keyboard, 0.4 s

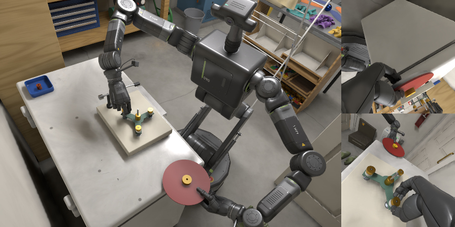R -120 812 708, 0 100 1, 45 0 -89, 19, tips 15 29 124, 24 63 126, 6 62 125, -10 43 56, -22 41 51. L 203 900 386, -75 -24 62, 18 -97 -15, 10, tips 15 -35 124, 23 -59 125, 6 -60 125, -10 -43 56, -22 -41 51. Base. Camera 1756, 8 75 65, 99 -10 0

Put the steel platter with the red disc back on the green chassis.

R> q39 z6 thumb -1 -4 0 index 0 4 0 middle 0 3 0 L> x10
